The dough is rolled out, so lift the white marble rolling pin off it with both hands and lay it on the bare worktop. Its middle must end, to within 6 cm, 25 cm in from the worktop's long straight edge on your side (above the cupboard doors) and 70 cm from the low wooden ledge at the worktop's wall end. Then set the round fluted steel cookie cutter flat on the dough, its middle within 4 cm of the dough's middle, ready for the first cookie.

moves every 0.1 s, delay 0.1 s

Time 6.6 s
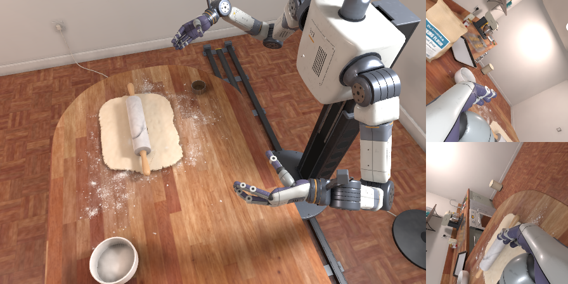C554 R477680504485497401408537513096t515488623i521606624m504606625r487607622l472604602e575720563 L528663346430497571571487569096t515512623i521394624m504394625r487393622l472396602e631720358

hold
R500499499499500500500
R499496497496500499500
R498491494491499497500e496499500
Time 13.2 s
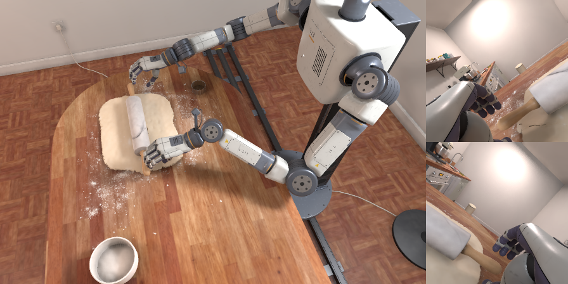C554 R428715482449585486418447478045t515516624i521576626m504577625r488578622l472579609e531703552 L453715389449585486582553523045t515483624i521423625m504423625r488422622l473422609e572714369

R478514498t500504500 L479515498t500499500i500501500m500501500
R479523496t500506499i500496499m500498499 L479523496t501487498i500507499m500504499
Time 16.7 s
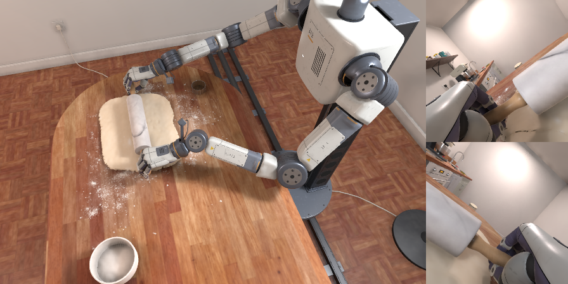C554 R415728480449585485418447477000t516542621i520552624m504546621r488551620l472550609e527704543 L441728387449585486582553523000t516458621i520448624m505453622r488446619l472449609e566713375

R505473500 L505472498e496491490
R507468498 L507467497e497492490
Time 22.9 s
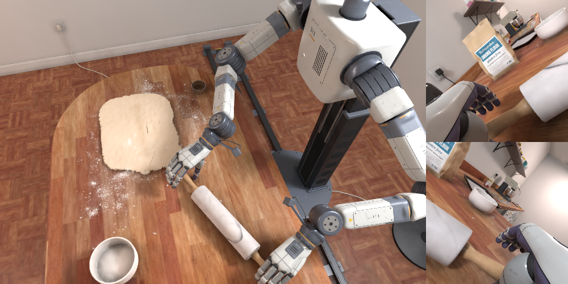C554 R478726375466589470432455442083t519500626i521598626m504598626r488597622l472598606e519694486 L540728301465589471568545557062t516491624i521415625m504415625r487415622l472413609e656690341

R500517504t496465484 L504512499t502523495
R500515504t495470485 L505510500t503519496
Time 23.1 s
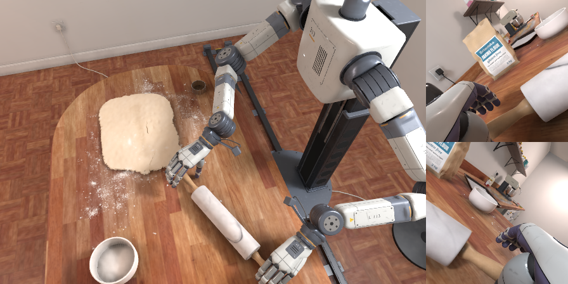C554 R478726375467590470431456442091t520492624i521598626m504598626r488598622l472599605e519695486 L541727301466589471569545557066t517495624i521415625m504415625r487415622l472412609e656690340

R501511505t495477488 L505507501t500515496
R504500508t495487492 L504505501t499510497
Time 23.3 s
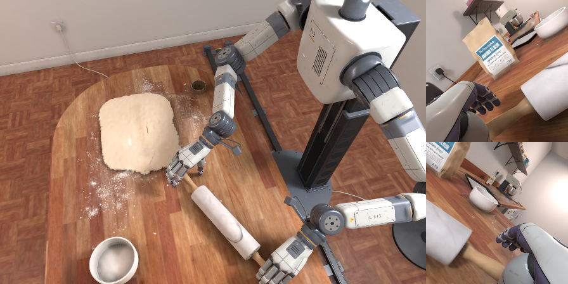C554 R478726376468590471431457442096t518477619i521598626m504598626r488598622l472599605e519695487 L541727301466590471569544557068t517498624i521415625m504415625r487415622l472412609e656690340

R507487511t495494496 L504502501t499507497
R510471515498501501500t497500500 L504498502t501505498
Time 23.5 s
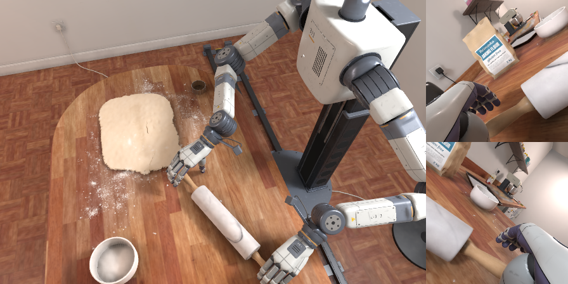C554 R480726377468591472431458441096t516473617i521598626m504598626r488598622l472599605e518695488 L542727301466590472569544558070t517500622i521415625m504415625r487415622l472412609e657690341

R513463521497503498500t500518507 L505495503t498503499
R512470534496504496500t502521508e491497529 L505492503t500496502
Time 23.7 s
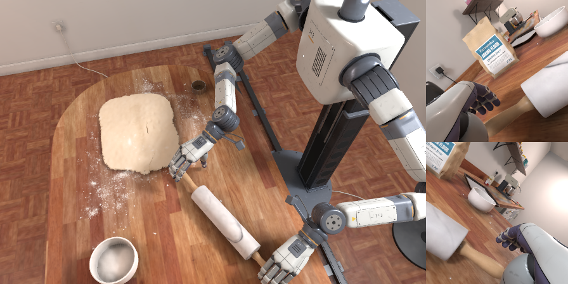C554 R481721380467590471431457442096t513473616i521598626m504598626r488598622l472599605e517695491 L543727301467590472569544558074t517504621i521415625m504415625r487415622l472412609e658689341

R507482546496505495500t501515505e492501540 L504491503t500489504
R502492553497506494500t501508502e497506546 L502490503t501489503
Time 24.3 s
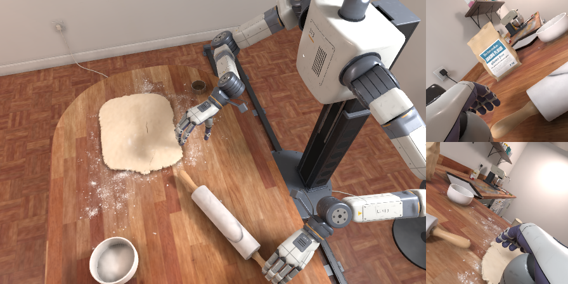C554 R486711409474590466420460455088t515495624i521598626m504598626r488598622l472599605e516698517 L545721303466590471569544558063t515492624i521415625m504415625r487415622l472412609e661687342

R500500556496507493500e511500552 L503490502499500502500
R500500555496507493500e514497552 L503490503498500502500
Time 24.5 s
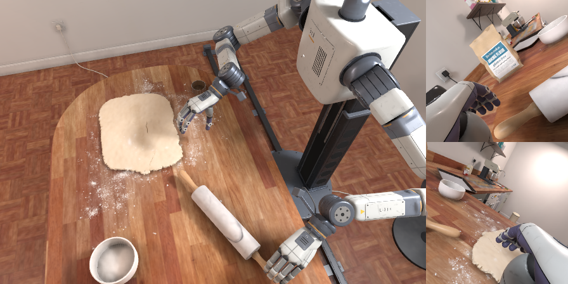C554 R486711420476590465416463461088t515495624i521598626m504598626r488598622l472599605e517698528 L546719304465589471568545557062t515492624i521415625m504415625r487415622l472412609e662687343

R500500555495507492500e517494552 L503490503498500502500
R501499554495507492500e519491553 L503491502498500502500
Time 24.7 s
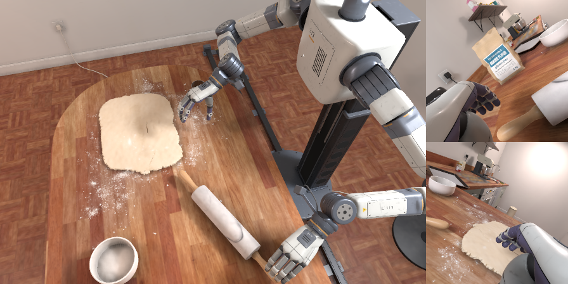C554 R487710435480590462411466468088t515495624i521598626m504598626r488598622l472599605e523697545 L546716304464588469567548557062t515492624i521415625m504415625r487415622l472412609e664687344

R501499555496507493500e522487553 L502490502498500502500
R501499554496507493500e524482552 L502490501498500502500
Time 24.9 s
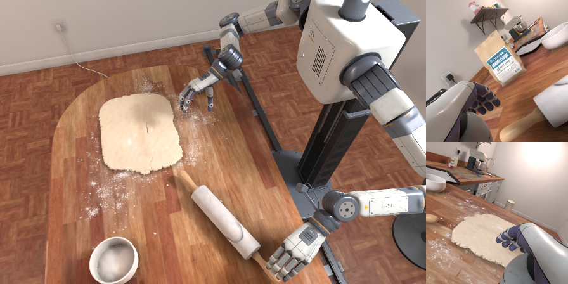C554 R487710444482590460409469472088t515495624i521598626m504598626r488598622l472599605e525696551 L547714305463587468567549556062t515492624i521415625m504415625r487415622l472412609e664688345

R501499554496506493500e527476551 L502490501498500502500
R501499554495506493500e531470552 L501490501498500502500
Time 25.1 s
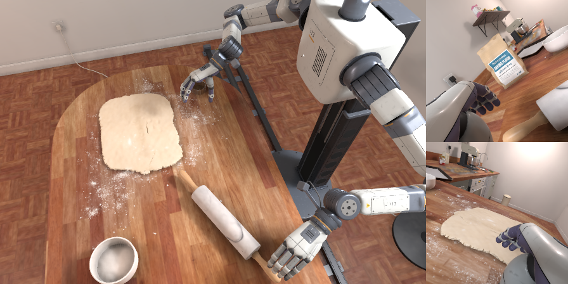C554 R487710455484589458406473478088t515495624i521598626m504598626r488598622l472599605e530692562 L547712305461586467566551555062t515492624i521415625m504415625r487415622l472412609e665688345

R500499555495506493500e534462549 L501490501498500502500
R500499555496506494500 L501490501498500502500
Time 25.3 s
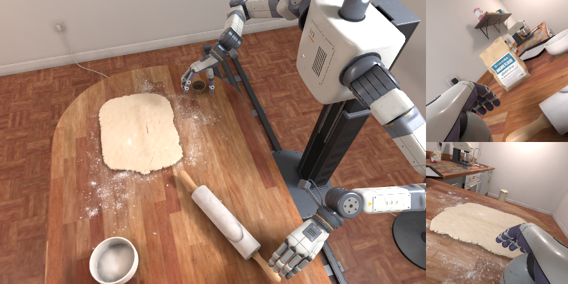C554 R488710467487589455404477483088t515495624i521598626m504598626r488598622l472599605e537686573 L547710305460585466565553555062t515492624i521415625m504415625r487415622l472412609e665688346

R501499554496506494500 L501490501499500502500
R501501552496506494500 L501491501499500502500
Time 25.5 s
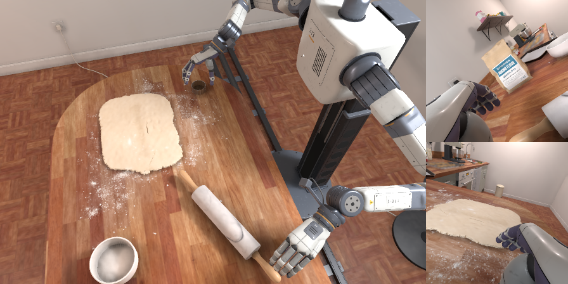C554 R488709478489588453402481488088t515495624i521598626m504598626r488598622l472599605e545677583 L548708305459584465564554554062t515492624i521415625m504415625r487415622l472412609e666689346

R500504549497505495500 L501491500499500502500
R500511533498504496500 L500492500
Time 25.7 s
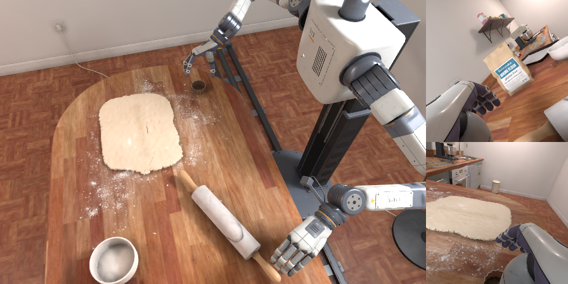C554 R489709492491586450401486494088t515495624i521598626m504598626r488598622l472599605e556660593 L548705306457583464563556553062t515492624i521415625m504415625r487415622l472412609e666689347

R499515517498503497500 L499494500499500501500
R498512506
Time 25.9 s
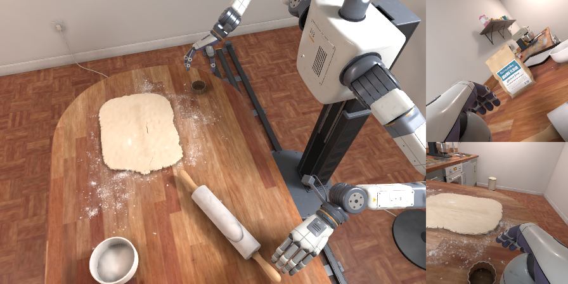C554 R489711497491586450401488496088t515495624i521598626m504598626r488598622l472599605e558657594 L548704306456582464563557553062t515492624i521415625m504415625r487415622l472412609e666689347

hold
hold
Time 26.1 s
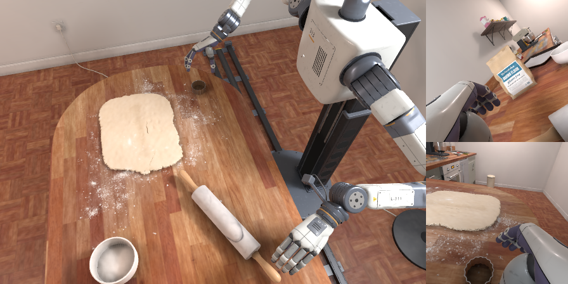C554 R489714499492585448401489498088t515495624i521598626m504598626r488598622l472599605e559656594 L548703306456582463563557553062t515492624i521415625m504415625r487415622l472412609e666689347

hold
R499508495t500503501r500499500l500499500
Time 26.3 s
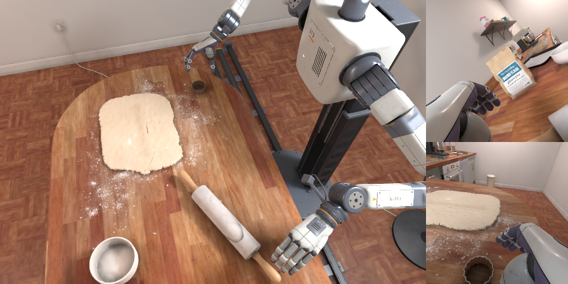C554 R489714499492585449401489498088t515495624i521598626m504598626r488598622l472599605e559656594 L548703306456582463563557553062t515492624i521415625m504415625r487415622l472412609e666689347

R498519490t500512502i500496501m500498500
R497528486t500504501i500499500m500499500
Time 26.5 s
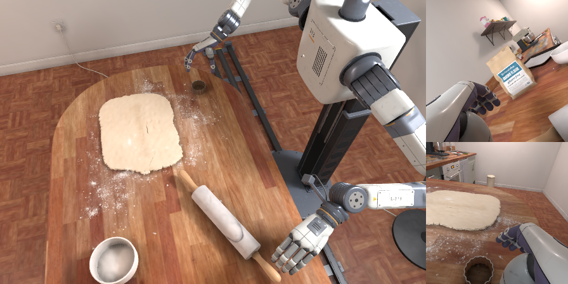C554 R488716498492585449401489498086t515497625i521598626m504598626r488598622l472598606e557661593 L548703306456582463563557553062t515492624i521415625m504415625r487415622l472412609e666689347

R497530484t500512501i500495501m500497500
R498527484t500519500i500490501m500495500
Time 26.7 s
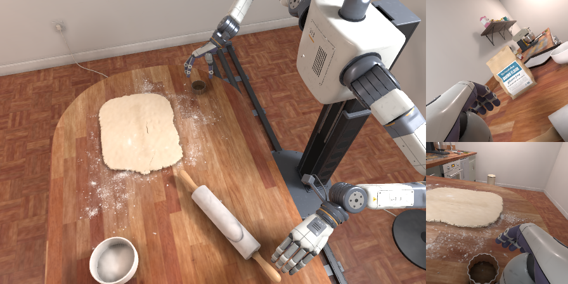C554 R488723495492585449401489498079t515502626i521596626m504597626r488598622l472598605e555668591 L548703306456582463563557553062t515492624i521415625m504415625r487415622l472412609e666689347

R499519488t501521499i500489501m500494500
R500510494t500486498i500505499m500502500
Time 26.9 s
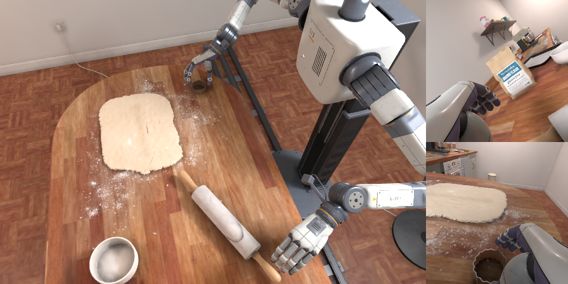C554 R487727492492585449401489498067t515511626i521592627m504595626r488598622l472598605e554671590 L548703306456582463563557553062t515492624i521415625m504415625r487415622l472412609e666689347

R500504498t499478498i500508498
Rt499478497i500507498
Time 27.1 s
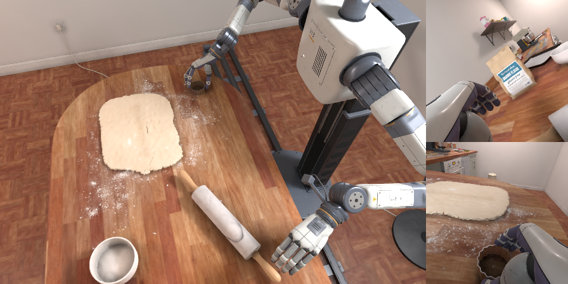C554 R487729490492585449401489498063t516514626i521591627m504593626r488598622l472598605e553674588 L548703306456582463563557553062t515492624i521415625m504415625r487415622l472412609e666689347

Rt500493498i500502499
Rt500505500i500494500m500495500r500495500l500486504
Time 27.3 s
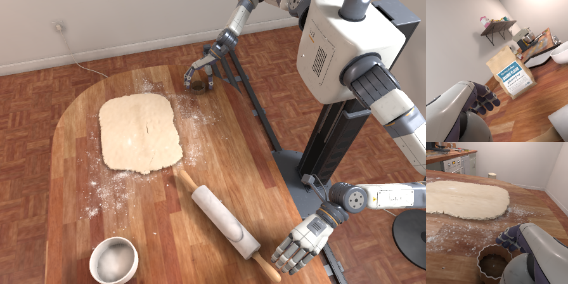C554 R487730490492585449401489498085t515496624i521597625m504596626r488598622l472598605e553675588 L548703306456582463563557553062t515492624i521415625m504415625r487415622l472412609e666689347

Rt500515501i500487501m500489500r500489500l500485504
Rt500515500i500487500m500489499r500489500l501488502
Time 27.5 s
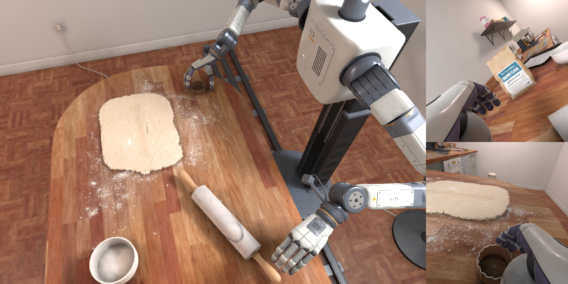C554 R487729490492585449401489498080t515498624i521593625m504593626r488594622l472590608e553675588 L548703306456582463563557553062t515492624i521415625m504415625r487415622l472412609e666689347

Rt500512500i500489500m500488500r500489500l501494500
Rt501500500i500501500m500499500l500501500
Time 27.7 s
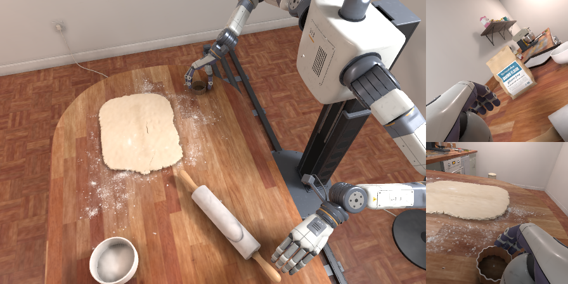C554 R487729490492585449401489498064t515507624i521586626m504587625r488588622l472583609e553675588 L548703306456582463563557553062t515492624i521415625m504415625r487415622l472412609e666689347

Rt500504500i500499500m501500500l500501500
Rt500511500i500496500m500500499
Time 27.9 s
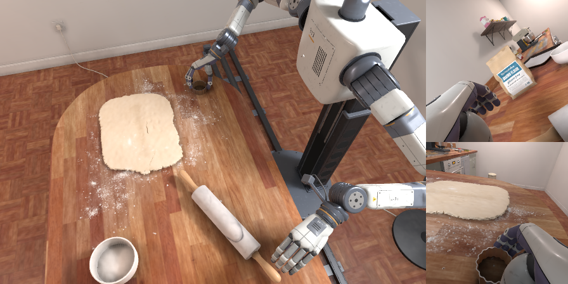C554 R487729490492585449401489498060t515508624i521584626m504583626r488582622l473582609e553675588 L548703306456582463563557553062t515492624i521415625m504415625r487415622l472412609e666689347

Rt500514499i500493499m500497499
Ri500493500
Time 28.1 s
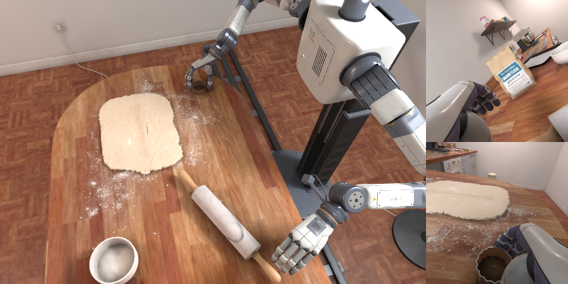C554 R487729490492585449401489498060t515510624i521585626m504585625r488581622l473583609e553675588 L548703306456582463563557553062t515492624i521415625m504415625r487415622l472412609e666689347

Rt501513499i500490500m500493500r500497500l500497500
Rt501513499r500496500
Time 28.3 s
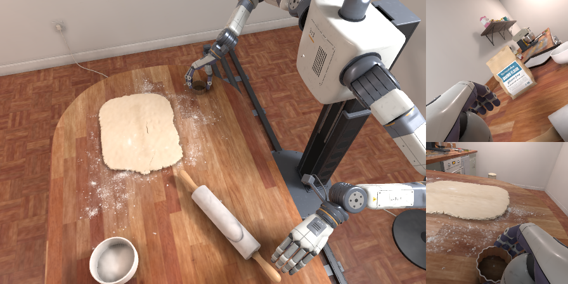C554 R487729490492585449401489498058t515511624i521585625m504585625r488581622l473582609e553675588 L548703306456582463563557553062t515492624i521415625m504415625r487415622l472412609e666689347

hold
Rt501514499i499490499
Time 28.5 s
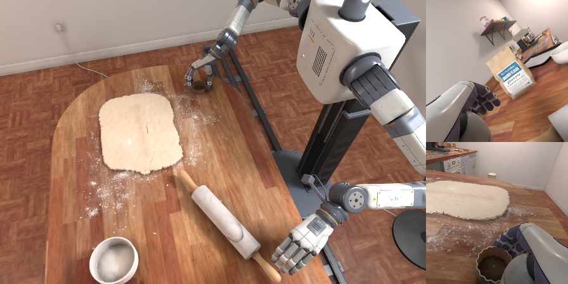C554 R487729490492585449401489498058t515511624i521584626m504584625r488579622l473580609e553675588 L548703306456582463563557553062t515492624i521415625m504415625r487415622l472412609e666689347

R500499500
R499491499
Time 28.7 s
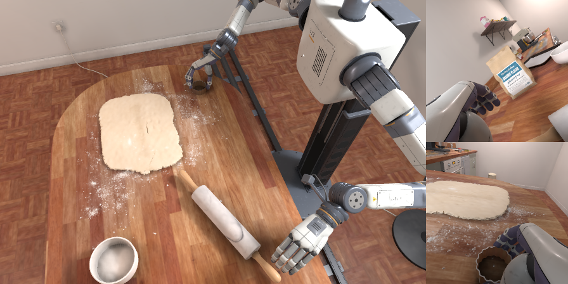C554 R487729490492585449401489498058t515511625i521584626m504584626r488578622l472580609e553675588 L548703306456582463563557553062t515492624i521415625m504415625r487415622l472412609e666689347

R499481498
R497476496
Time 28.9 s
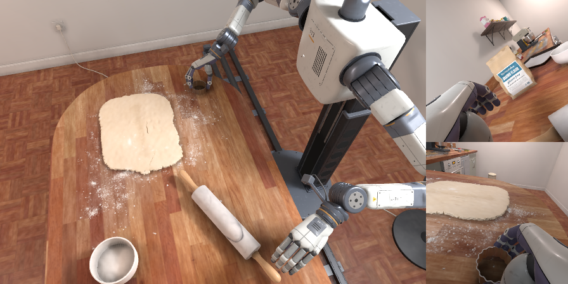C554 R487728490492585449401489498058t515511625i521584625m504583626r488577622l472580609e553674588 L548703306456582463563557553062t515492624i521415625m504415625r487415622l472412609e666689347

R495478495
R496487496
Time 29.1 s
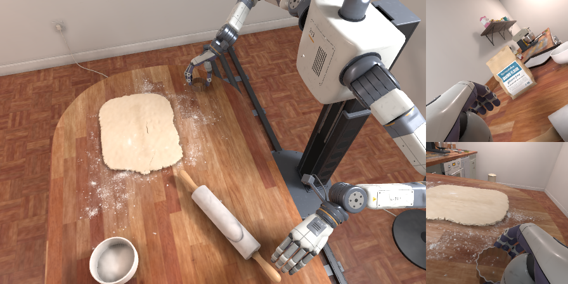C554 R486722489492585449401489498058t515511625i521584625m504583626r488577622l472580609e552672588 L548703306456582463563557553062t515492624i521415625m504415625r487415622l472412609e666689347

hold
R500500500
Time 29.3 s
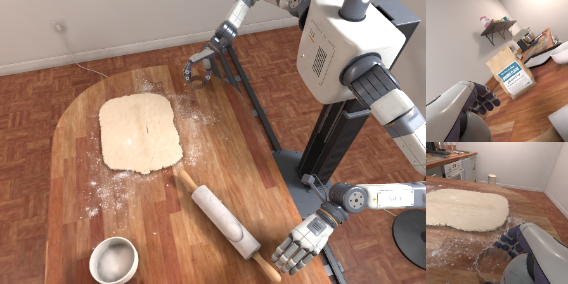C554 R485719488492585449401489498058t515511625i521584625m504583626r488577622l472580609e551672588 L548703306456582463563557553062t515492624i521415625m504415625r487415622l472412609e666689347

hold
R499500499
R492499492e491506494
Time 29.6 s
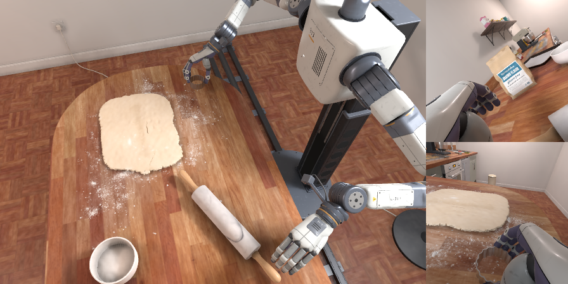C554 R485719489492585449401489498058t515511625i521584625m504583626r488577622l472580609e551672588 L548703306456582463563557553062t515492624i521415625m504415625r487415622l472412609e666689347

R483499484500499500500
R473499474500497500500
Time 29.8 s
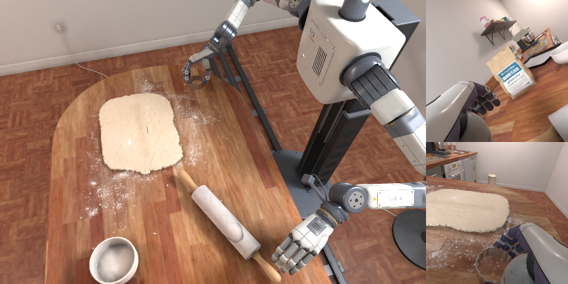C554 R484719487492585449401489498058t515511625i521584625m504583626r488577622l472580609e550673587 L548703306456582463563557553062t515492624i521415625m504415625r487415622l472412609e666689347

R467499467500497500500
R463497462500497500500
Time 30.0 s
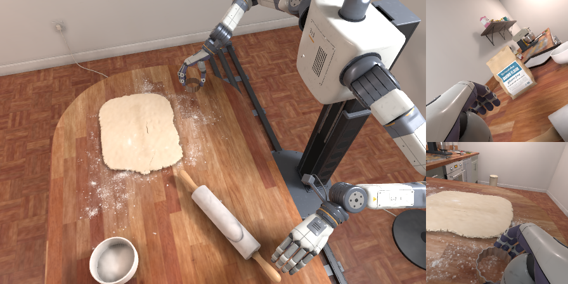C554 R479719482493585449401489496058t515511625i521584625m504583626r488577622l472580609e545678583 L548703306456582463563557553062t515492624i521415625m504415625r487415622l472412609e666689347

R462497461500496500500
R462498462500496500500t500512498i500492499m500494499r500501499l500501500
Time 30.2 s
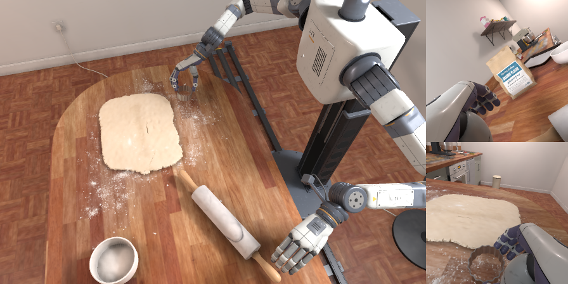C554 R471719474494585448401489493046t516518624i521578625m504580625r488577622l472580609e537684575 L548703306456582463563557553062t515492624i521415625m504415625r487415622l472412609e666689347

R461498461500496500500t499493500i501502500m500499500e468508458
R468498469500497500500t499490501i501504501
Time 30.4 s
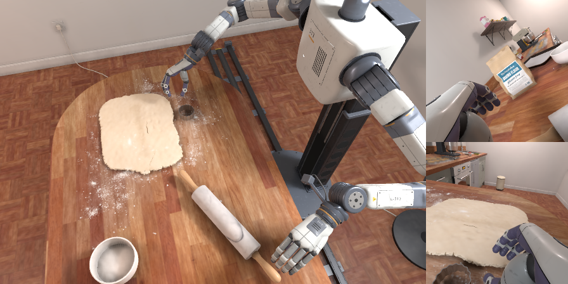C554 R463718466496585448401490490034t516526623i520574625m504577625r488577622l472580609e530688566 L548703306456582463563557553062t515492624i521415625m504415625r487415622l472412609e666689347

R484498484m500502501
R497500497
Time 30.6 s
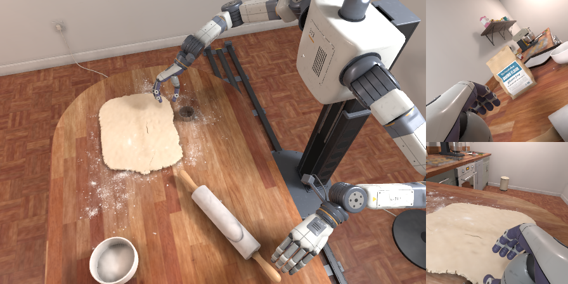C554 R455718459498586448401490487041t515520624i521576625m504577625r488578621l472580609e524688558 L548703306456582463563557553062t515492624i521415625m504415625r487415622l472412609e666689347

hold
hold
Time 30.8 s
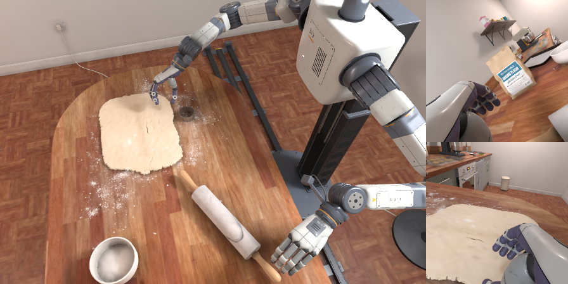C554 R454718458498586448401490487046t515516624i521578626m504578626r488578621l472580609e524688557 L547703305456582463563557553062t515492624i521415625m504415625r487415622l472412609e666689347

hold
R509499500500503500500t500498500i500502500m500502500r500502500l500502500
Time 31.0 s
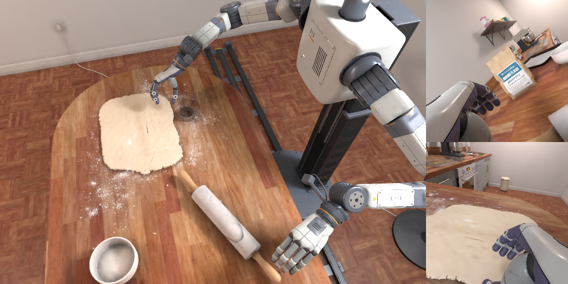C554 R455718458498585448401490487047t515516624i521578626m504578626r488578621l472580609e524689557 L548703306456582463563557553062t515492624i521415625m504415625r487415622l472412609e666689347

R521498502500507500500t500486500i500514500m500514500r500514500l500512499
R532497504500511500500t500480500i500520500m500520500r500518500l500517497
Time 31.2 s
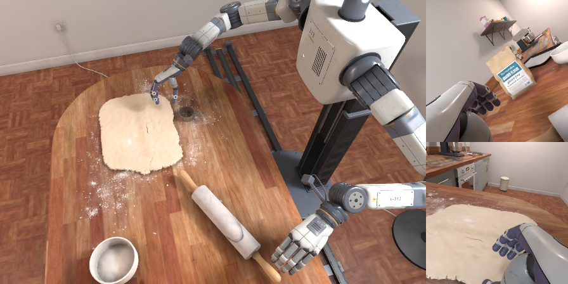C554 R456718458497586448401490489047t515516624i521578626m504578626r488579621l472581609e524689557 L547703306456582463563557553062t515492624i521415625m504415625r487415622l472412609e666689347

R537496504500514500500r500515500
R537495503500515500500r500508500l500506497
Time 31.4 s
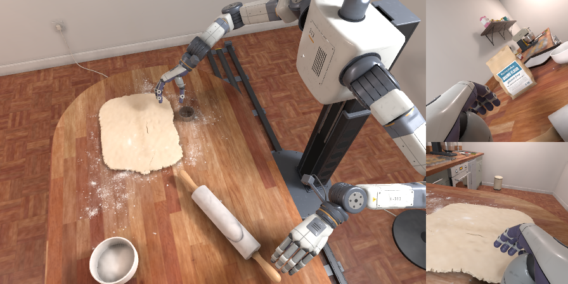C554 R462717459493586449401490497072t515504625i521591626m504590626r488591621l472592608e527691559 L548703306456582463563557553062t515492624i521415625m504415625r487415622l472412609e666689347

R535496503500515500500
R529496503500512500500e504508498
